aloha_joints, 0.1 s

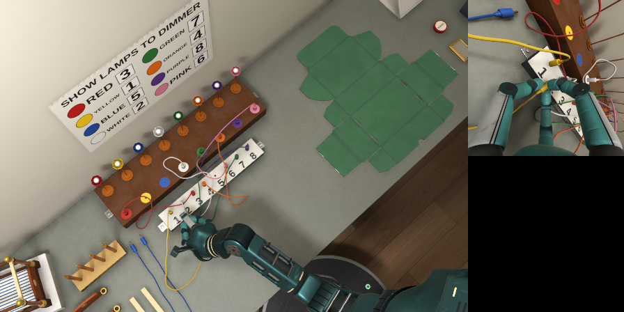R joints 10 6 95 28 -69 57, 577 -70 821, 70 -32 -64, -8 -92 38, 11, tips 0 -15 152, 10 6 150, -13 7 152. Torso joints 677. Base. Camera 352 89 2211, 13 -27 -96, -91 -41 0
[0.183, 0.112, 1.663, 0.496, -1.209, 0.989, 0.07, 0.000, -0.015, 0.152, 0.010, 0.006, 0.150, -0.013, 0.007, 0.152, 0.677, 0.000, 0.000, 0.000]

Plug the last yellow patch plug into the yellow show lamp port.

[0.181, 0.105, 1.649, 0.498, -1.197, 0.984, 0.13, 0.000, -0.019, 0.152, 0.016, 0.010, 0.152, -0.016, 0.009, 0.153, 0.676, 0.000, 0.000, 0.000]
